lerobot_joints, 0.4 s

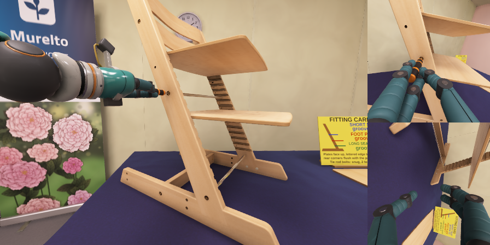R joints 1 91 -14 119 35 -17 51, 484 -388 222, 83 25 -49, 47 15 87, 46, tips 0 -32 145, 12 31 147, -12 32 146. L joints 99 72 -103 121 155 47 44, 586 123 399, 89 -45 -1, -45 -89 11, 0, tips 0 -12 146, 12 -36 158, -12 -12 156. Torso joints 484. Base. Head 5 7. Camera 199 9 363, 99 9 -13, 9 -100 0
{"right_j1.pos": 0.7, "right_j2.pos": 91.4, "right_j3.pos": -13.7, "right_j4.pos": 119.0, "right_j5.pos": 34.6, "right_j6.pos": -16.6, "right_j7.pos": 51.4, "right_grip.pos": 37, "right_thumb_x.pos": 0.0, "right_thumb_y.pos": -31.9, "right_thumb_z.pos": 145.4, "right_index_x.pos": 11.5, "right_index_y.pos": 31.3, "right_index_z.pos": 146.7, "right_middle_x.pos": -11.5, "right_middle_y.pos": 31.6, "right_middle_z.pos": 146.3, "left_j1.pos": 99.5, "left_j2.pos": 71.8, "left_j3.pos": -103.1, "left_j4.pos": 121.3, "left_j5.pos": 154.7, "left_j6.pos": 46.5, "left_j7.pos": 43.6, "left_grip.pos": 0, "left_thumb_x.pos": 0.0, "left_thumb_y.pos": -11.9, "left_thumb_z.pos": 145.6, "left_index_x.pos": 11.5, "left_index_y.pos": -36.1, "left_index_z.pos": 157.5, "left_middle_x.pos": -11.5, "left_middle_y.pos": -12.1, "left_middle_z.pos": 156.4, "t1.pos": 484.1, "forward.pos": 0.0, "left.pos": 0.0, "turn_left.pos": 0.0, "pan.pos": 5.4, "tilt.pos": 7.3}

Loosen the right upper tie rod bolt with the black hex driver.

{"right_j1.pos": 1.2, "right_j2.pos": 91.4, "right_j3.pos": -14.2, "right_j4.pos": 118.7, "right_j5.pos": 34.9, "right_j6.pos": -16.4, "right_j7.pos": 51.2, "right_grip.pos": 37, "right_thumb_x.pos": 0.0, "right_thumb_y.pos": -31.6, "right_thumb_z.pos": 145.5, "right_index_x.pos": 11.5, "right_index_y.pos": 31.1, "right_index_z.pos": 146.7, "right_middle_x.pos": -11.5, "right_middle_y.pos": 31.3, "right_middle_z.pos": 146.2, "left_j1.pos": 99.2, "left_j2.pos": 71.3, "left_j3.pos": -102.4, "left_j4.pos": 120.1, "left_j5.pos": 155.1, "left_j6.pos": 45.4, "left_j7.pos": 44.8, "left_grip.pos": 0, "left_thumb_x.pos": 0.0, "left_thumb_y.pos": -39.9, "left_thumb_z.pos": 120.7, "left_index_x.pos": 11.5, "left_index_y.pos": 26.1, "left_index_z.pos": 139.3, "left_middle_x.pos": -11.5, "left_middle_y.pos": -32.2, "left_middle_z.pos": 157.4, "t1.pos": 483.9, "forward.pos": -0.1, "left.pos": 0.0, "turn_left.pos": 0.0, "pan.pos": 5.3, "tilt.pos": 7.3}
